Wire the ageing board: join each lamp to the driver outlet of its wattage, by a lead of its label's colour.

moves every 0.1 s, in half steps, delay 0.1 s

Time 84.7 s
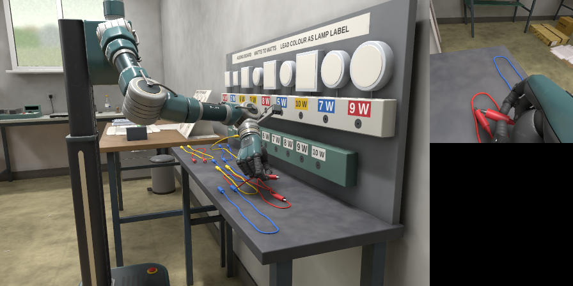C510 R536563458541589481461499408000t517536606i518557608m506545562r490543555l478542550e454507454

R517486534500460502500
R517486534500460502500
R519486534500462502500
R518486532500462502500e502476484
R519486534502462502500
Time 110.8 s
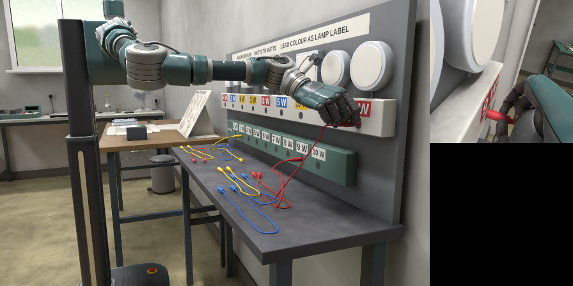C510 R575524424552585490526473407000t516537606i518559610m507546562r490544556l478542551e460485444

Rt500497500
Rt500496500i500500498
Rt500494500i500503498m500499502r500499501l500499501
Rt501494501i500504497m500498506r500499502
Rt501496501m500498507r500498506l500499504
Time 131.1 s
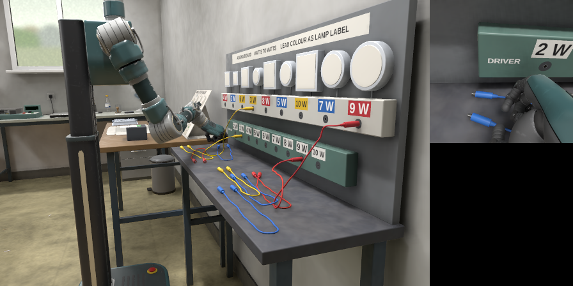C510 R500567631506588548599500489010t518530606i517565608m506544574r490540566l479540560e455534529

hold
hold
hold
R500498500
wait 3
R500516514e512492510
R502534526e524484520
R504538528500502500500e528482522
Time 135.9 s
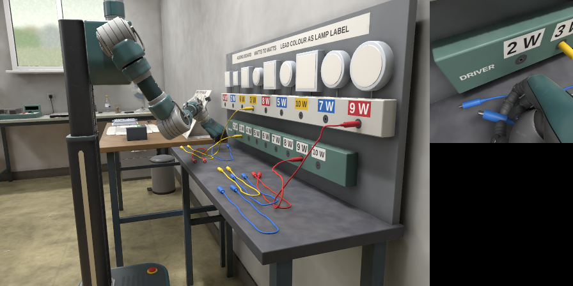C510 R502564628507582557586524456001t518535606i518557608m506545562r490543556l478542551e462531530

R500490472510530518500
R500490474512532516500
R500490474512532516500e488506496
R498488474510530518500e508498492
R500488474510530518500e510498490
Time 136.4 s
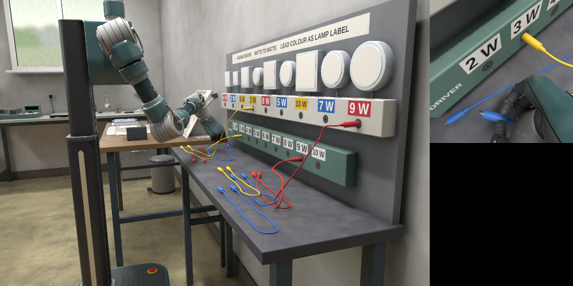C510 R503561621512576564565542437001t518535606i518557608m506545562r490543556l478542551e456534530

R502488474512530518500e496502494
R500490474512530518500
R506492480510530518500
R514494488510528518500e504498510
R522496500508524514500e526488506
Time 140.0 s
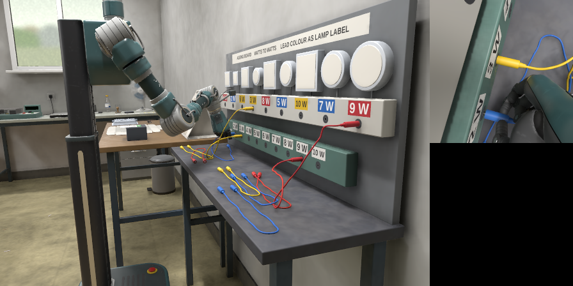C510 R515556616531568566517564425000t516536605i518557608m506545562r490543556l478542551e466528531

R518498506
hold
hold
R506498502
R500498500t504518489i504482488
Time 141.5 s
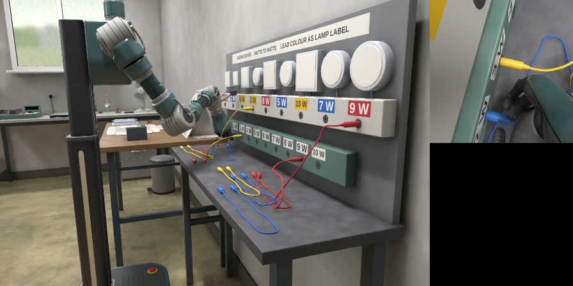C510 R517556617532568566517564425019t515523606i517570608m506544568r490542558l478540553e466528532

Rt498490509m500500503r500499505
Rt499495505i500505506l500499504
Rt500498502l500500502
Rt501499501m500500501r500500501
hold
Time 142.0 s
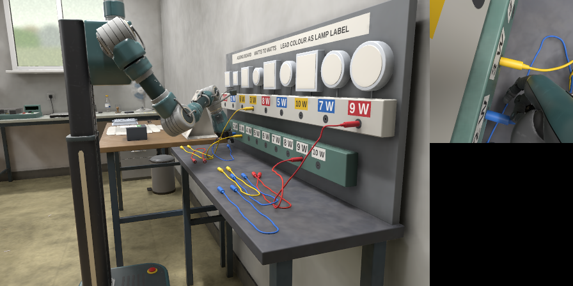C510 R517556617532568566517564425042t514508618i515586619m506543573r490540565l478539560e466528532

R496496498
R488482488
R480464482498498498500
R472444494494494494500e512492498
R464434513490488488500e522482514
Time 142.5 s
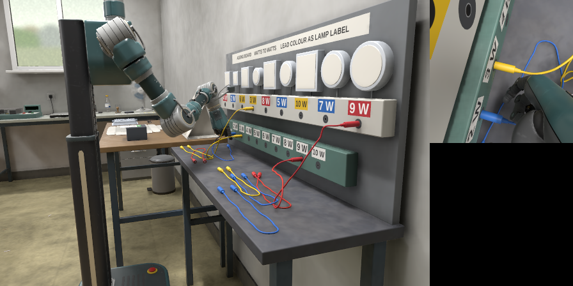C510 R514551614532568566519563425042t515508618i515586619m506543574r490540566l478539560e466528530

R454446533484480480500e534470521
R447468541478474472500e546460521
R447494539476470468500e542460519
R450516533476470470500e532466518
R456530529476470470500e518476522
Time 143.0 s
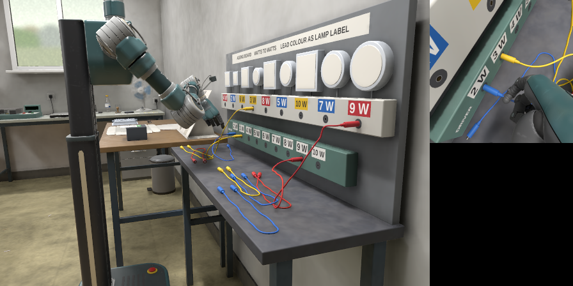C510 R502542622534572560547542423042t515508618i515586619m506543574r490540566l478539560e475520535

R464536531474468468500
R487544536474468468500
R511550544476472472500e492494530
R535558543482478478500e484502528
R547562539488484484500e476510524
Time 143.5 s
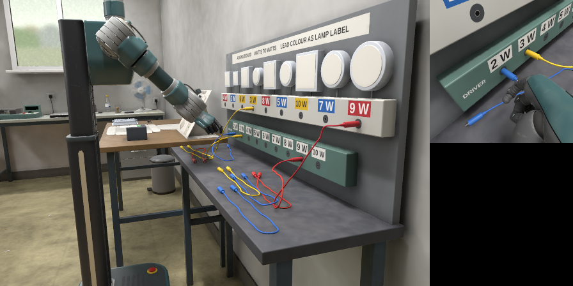C510 R499554631539575553574508433042t515508618i515586619m506543574r490540566l478539560e477516542

R540558527492490490500e472516516
R520548516496494494500
R506528506
hold
hold
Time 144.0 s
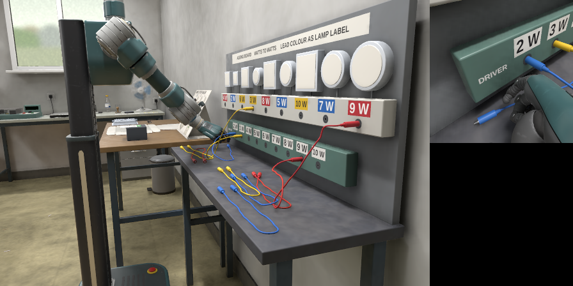C510 R506566637541575552579499439042t515508618i515586619m506543574r490540566l478539560e471519546

R498500498
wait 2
R510514510
R518528522
R518532524
R510530518
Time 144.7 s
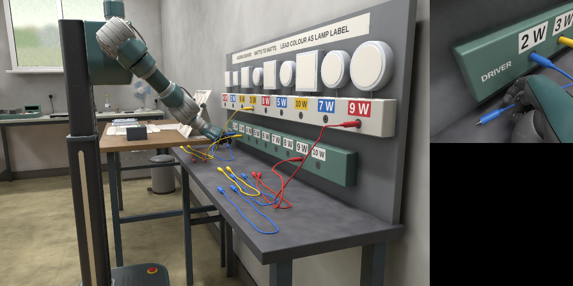C510 R509569639541575552579500438042t515508618i515586619m506543574r490540566l478539560e470519549

R498522508
R486512500
R472506494t500499500
R464506495
R458504495i498498500
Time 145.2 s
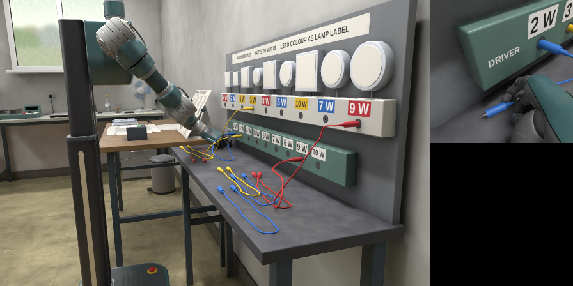C510 R508573641541575552579499439042t516508618i516587619m506543574r490540566l478539560e467519552

R458502495t498499500e476520492
R472488494
R490474496498502502500t499502497i499495496
R504474496496502504500t501508489i501492488
R508484492494500506500t502512489i502489489
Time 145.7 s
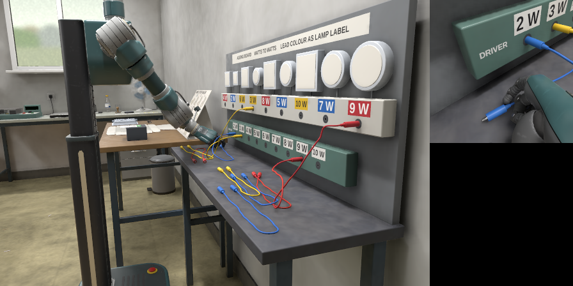C510 R501571640541576551579499438041t515508617i514584618m506543574r490540566l478539560e464522550

R510490488492500508500t502511492i502490493
R508492488490500508500t501509497i501490499
R508492490492502506500t501510499i501495500
R508492492492502506500i501495500
R506492492492500504500t500502500i501496499
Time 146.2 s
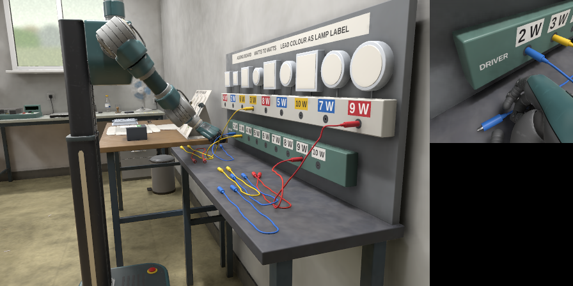C510 R503568637536582545578500438017t517524606i517569608m506543574r490540566l478539560e466521549

R506494492494500504500t500507496i502486494m500500497r500500498l501500498
R506494492494500504500t500498500i500498500m500501500r500500501l501500500
R504494492494500504500t500499500i500500501m500500501r500500501
R502496494494500504500t500498502i499505503r500500501l500500501e512490502
R502496496496502504500e516486504
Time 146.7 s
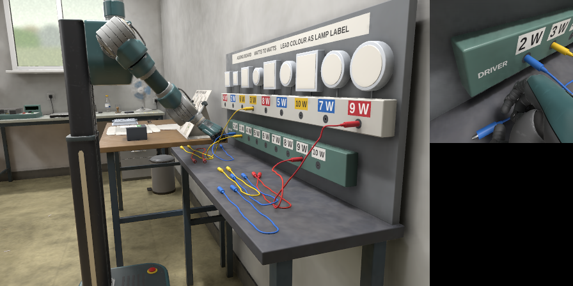C510 R505567635533585540578500438008t517530605i518561606m506544573r490540566l479539559e468520549

R502496498e514486504
R502498498498500502500e512490502
Re508494500
hold
hold
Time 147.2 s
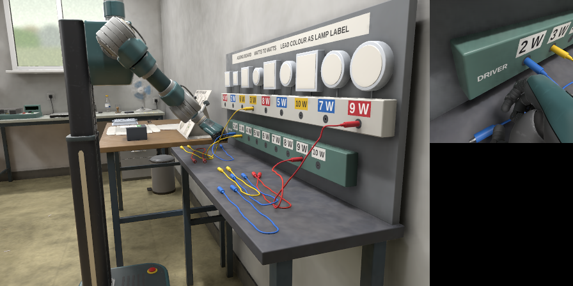C510 R506567634530588538578500437010t517529606i518564608m506543574r490540566l479539560e471517550

R498504500500492500500
R500510504500482500500
R502516506500472500500
R502518508500466500500
R502520508500464500500
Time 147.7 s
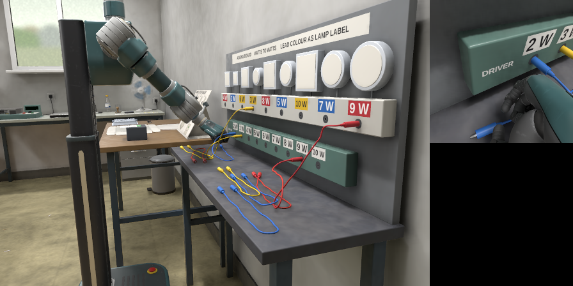C510 R506569635526588541585500447010t517529606i518564608m506543574r490540566l479539560e473517547

R500520510502464500500e522494472
R500520508502472500500
R500520506500480498500
R498522506500490500500
R498522506500496500500
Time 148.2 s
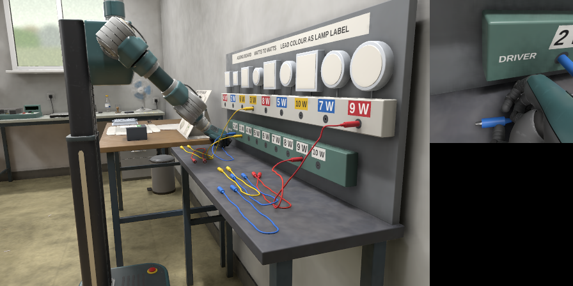C510 R506574638514588546596500472010t517529606i518564608m506543574r490540566l479539560e476517541

R498514504
hold
Rt500504501i500496501
hold
Ri500496501
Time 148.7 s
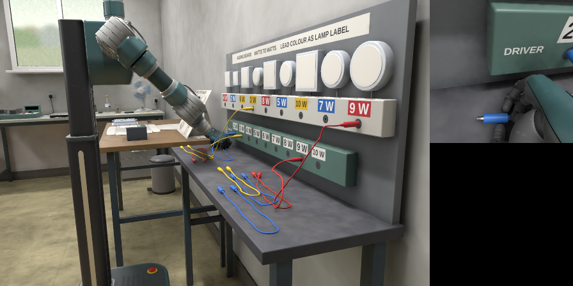C510 R506577639513587547597500474009t518530606i518564607m506543574r490540566l479539560e476517541

Rt500503500i501495500
Ri501495500
Rt499499500i500499500
Rt500502499i500497499m500500499r500500499l500500499
Rt500505497i501494497m500500497r500500497l500500497
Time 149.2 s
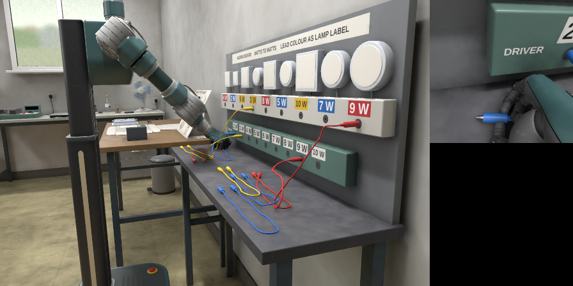C510 R506577639513587547597500474004t518533606i519560608m506543574r490540566l479539560e476517541

Rt500507497i501492497l501500497
Rt500507497m500500497r500500497
Rm500500497r500500497l501501498
Rt500507497m500500497l500500498
Ri501494497m500500497r500500497l500500498
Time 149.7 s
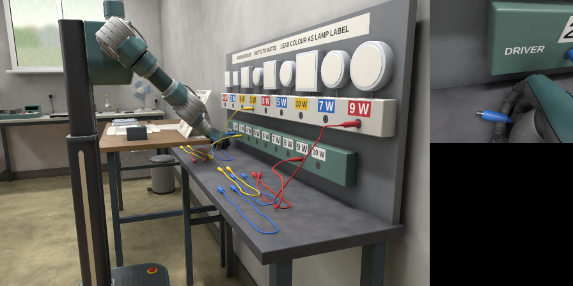C510 R506577639513587547597500474001t518534605i519557607m506543570r490540562l479539556e476517542

Rt500507497m500500497r500500497l500500498
hold
Rm500500497r500501498l500501498
hold
hold
R484490494t501511495i502489495m500501499r499501499l500501499
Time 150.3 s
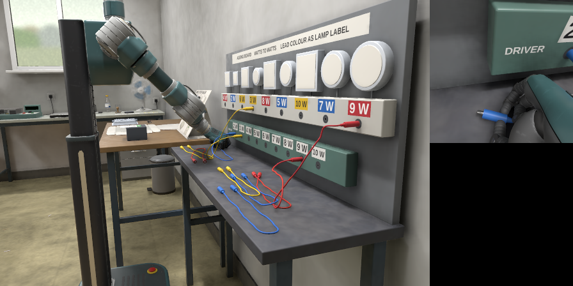C510 R506577639513587547597500474001t518535605i519557606m506543565r491541558l479540553e476517542

R468474488t501515492i503486493m500501499
R460456487504504504500t501514493i502488494m500501499l500501499e508500482
R462452487508508510500t500510496i501492497m500501498r500501499e508500480
R478452490514514516500t501511495i501491496m500501499e506502482
R492456492518518520500t502512493i499490494r500501499
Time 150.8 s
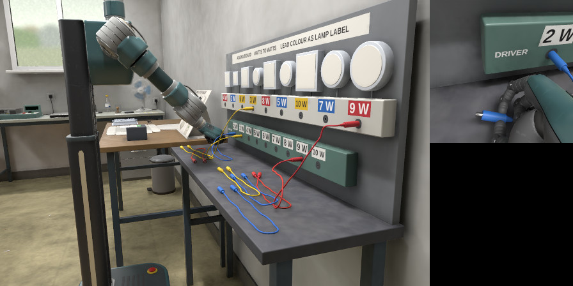C510 R499569636511587549596504471001t517535606i522556607m506545563r490542557l478542551e477518538

R500456494518520522500t502511494i501490495r500501499
R500454494520520524500t501507496i499494497l500500499
R500454494520520524500
R500456494520520524500e500502486
R500458494520520524500e500502488
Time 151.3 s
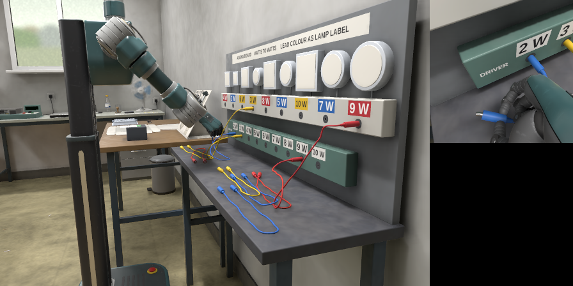C510 R498557635504578562586529458002t518534606i520557607m506545563r490543556l478542551e476520533

R502458492520520524500
R502458488520520524500
R502458486520520524500
R502460482520520524500
R502462482520520524500
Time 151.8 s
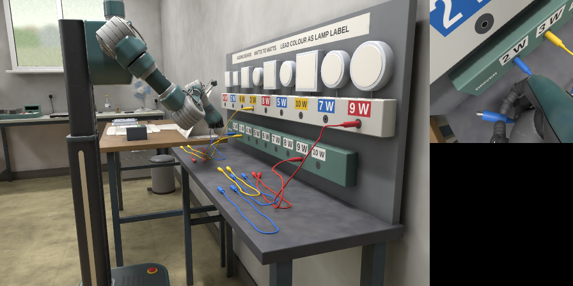C510 R499545633501566576567555451002t518534606i519557607m506545563r490543556l478542550e475522530

R504462480520520522500e494510480
R504464476520520522500
R506464474520520524500
R504464476520518524500
R504464476520518524500
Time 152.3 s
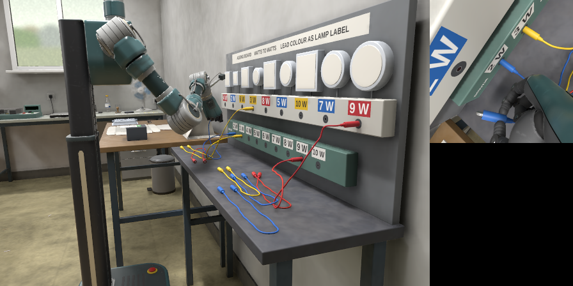C510 R500534627504550586544577453002t518534606i519557607m506545563r490543556l478542550e472525525

R504464476520520524500
R508466480518520524500t502508496
R514470486518518522500
R522480496516516516500e498502500
R528492504510512512500
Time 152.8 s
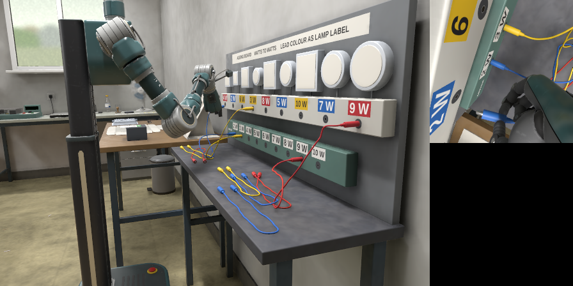C510 R503525621510536593517591463002t519534606i519557607m506545563r490543556l478542550e468528523

R520498506506506506500
hold
R496498502500500500500
R496498500
hold
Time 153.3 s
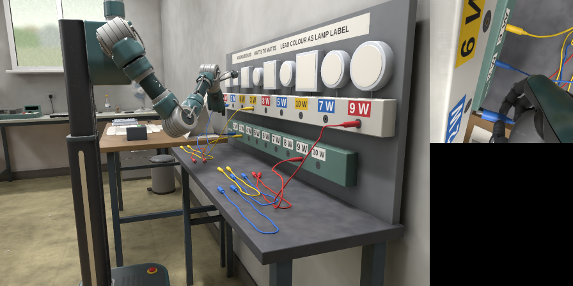C510 R507523622513531594510594467002t519534606i519557607m506545563r490543556l478542550e468528523

hold
R498500504498506504500
R498502508496512508500
R498500510496516510500
R498500510494516510500
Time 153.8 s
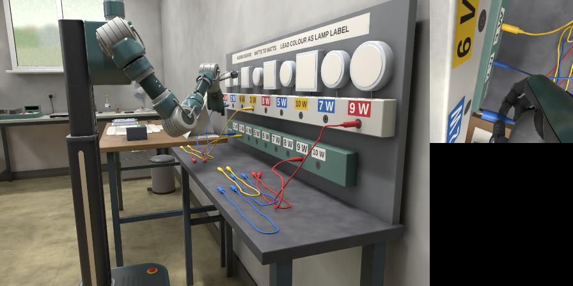C510 R508524622517533593505594465002t519534606i519557607m506545563r490543556l478542550e468528525

R502500508496512508500
R508500506498508504500
R510500504498504502500
R510500504
R508500504
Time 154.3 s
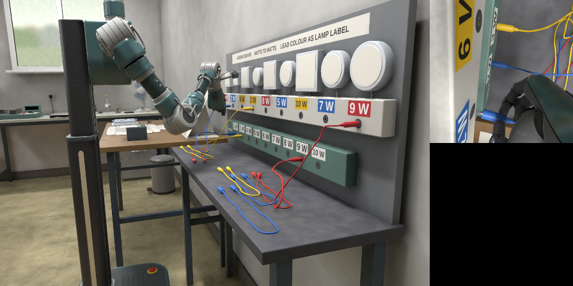C510 R510524624523537590497593463002t519534606i519557607m506545563r490543556l478542550e468527530

R506498502
R504498500
R506498498
R508496496t501509496
R508496496t502510495i501492496
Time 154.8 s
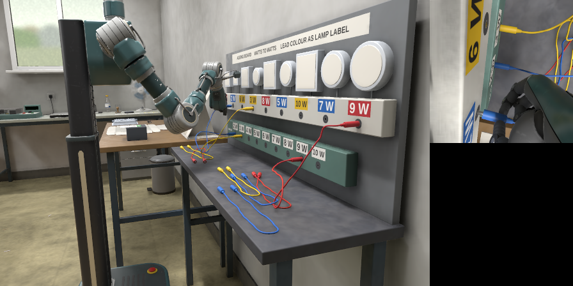C510 R512524624523537590497593463002t518534606i519557607m506545563r490543556l478542550e469526530

Rt502512494i501490495
Rt503513493i502489494
Rt503515492i502488493
Rt503516491i502486492
Rt502516491i498485491
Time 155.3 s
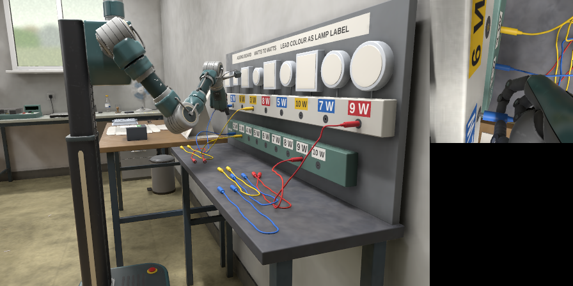C510 R512524623523537590497593462001t517535606i525557608m506545563r490543556l478542550e470526530

hold
Rt504516491i501485490
hold
R500500500t505518489i503483489
R500498500t506523485i504479485
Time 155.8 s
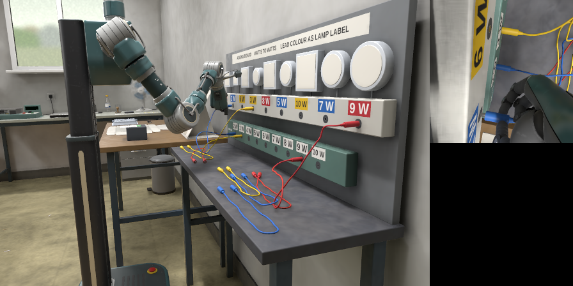C510 R513523623523537590497593463000t515536606i520557608m506545563r490543556l478542550e470526530

R502496502t506524484i504478483
R504496502
R506496502
R508498504
R510498504
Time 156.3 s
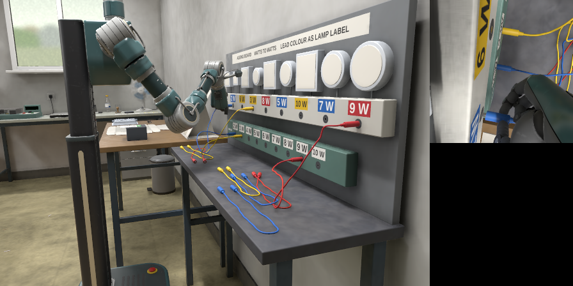C510 R513523623523537590497593462000t514536606i519557608m506545563r490543556l478542550e470525530

R512498504
R512498506
R514496506
R516496506
hold
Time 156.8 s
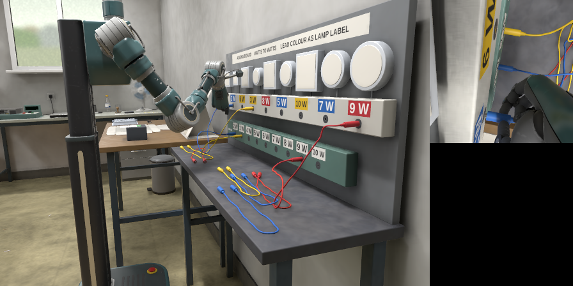C510 R514523624523537590496593462000t513537605i519557608m506545563r490543556l478542550e471525531

hold
R514496506
R516498506
R518496506
R516498506
hold
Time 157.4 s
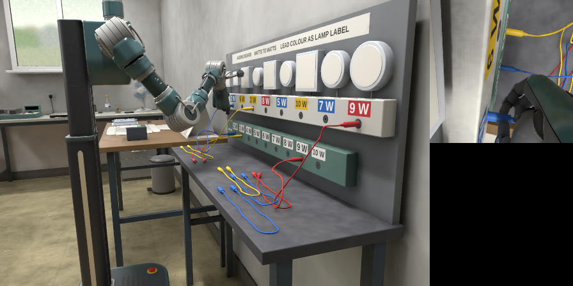C510 R515523624523537590496593462000t513537605i519557608m506545563r490543556l478542550e471525531

hold
hold
hold
hold
R506498502
R498498500t508523485i505477484l500500501
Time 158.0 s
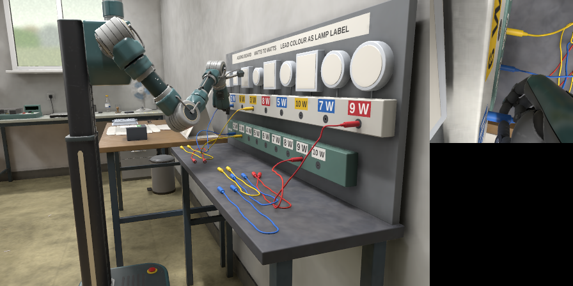C510 R515523624523537590496593462000t513537605i519557608m506545563r490543556l478542550e471525531

Rt506514496i503486494m500499503r500499502
Rt503493509i498508507m500498507r500498506l501499503
Rt501476512i497527511m500500508r500497507l501498507
Rt501472510i497530509m500500507r500499507l501498504
Rt499477504m500500505
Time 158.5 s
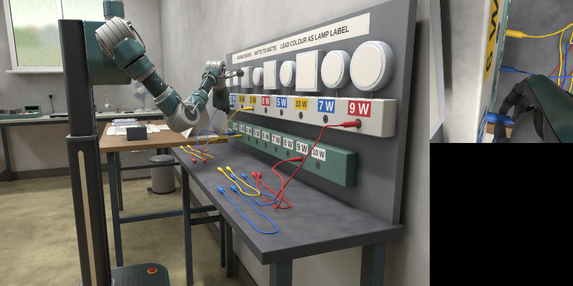C510 R515523623523537590497593463011t515529614i516566615m506544569r490540561l478540554e471525531

Rt500490501i500507501r500500502l500500502
R494498498t500497500r500500502
R494496496i500499500m500500501
R492486482l500500502e506498484
R488472468
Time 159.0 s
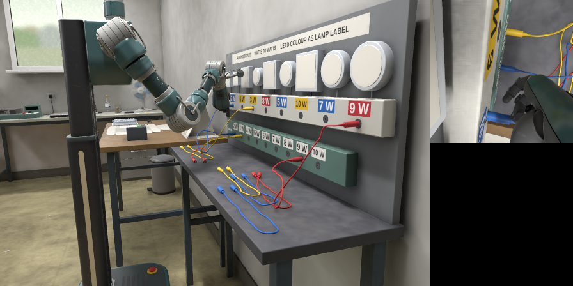C510 R515522623523537590497593463043t515507618i515586619m506544574r490540566l478540558e471525531

R488442468500498498500
R490418474498498494500
R498406468494498490500
R503414450490496486500e552456487
R509446422486494480500e557458433
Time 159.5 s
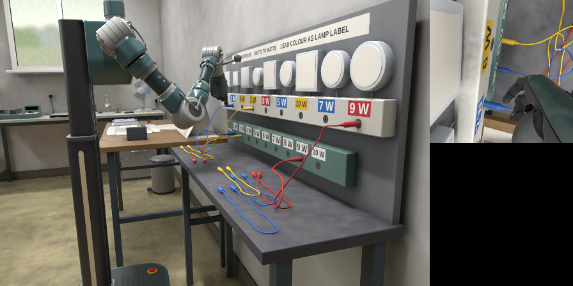C510 R513506615524538590501592461043t515507618i515586619m506544574r490540566l478540560e476521530

R512482396484494478500e548464383
R514508384484494478500e520480368
R514520384484494478500e492494374
R512526388482492478500e476498380
R514526390480492478500e470492382
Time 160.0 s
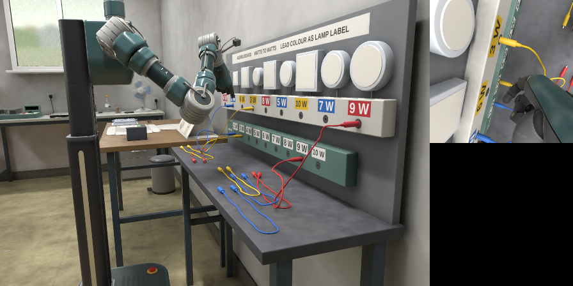C510 R517501591527545585518585450043t515507618i515586619m506544574r490540566l478540560e484514503

R516526390478490480500e464484383
R516526390474488480500e460474383
R514524390470486480500e456464385
R514524390468484480500e450456391
R514524390464484481500e446446395
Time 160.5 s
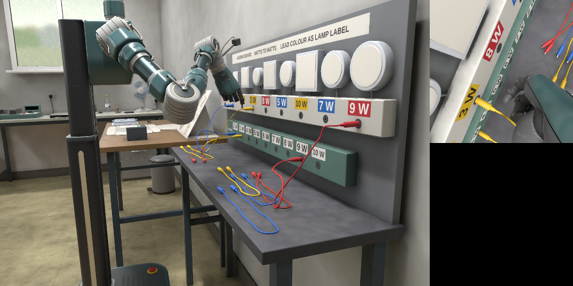C510 R522510557528558577540565436043t515507618i515586619m506544574r490540566l478540560e475508472

R514526392460482481500e443444405
R516530394460482481500e439446417
R516538398460482483500e437440423
R517548402464484485500e439432431
R519558406468486484500e443430441
